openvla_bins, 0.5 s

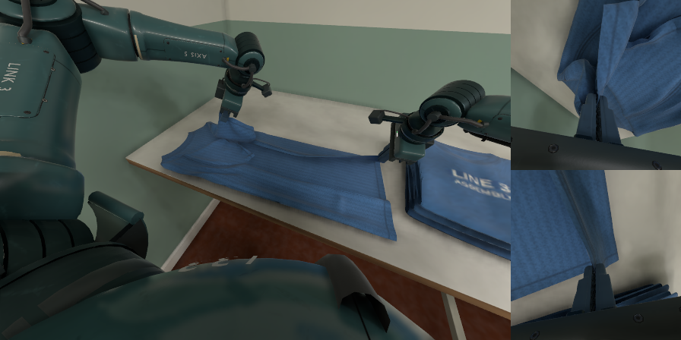R 370 -39 491, 14 36 92, 30 -90 31, 3. L -97 -168 539, -39 37 84, -8 90 -43, 3. Base. Head 24 46. Camera 389, 0 -70 -72

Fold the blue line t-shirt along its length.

125 145 125 150 135 124 12 120 162 128 149 136 105 14 128 128 128 128 128
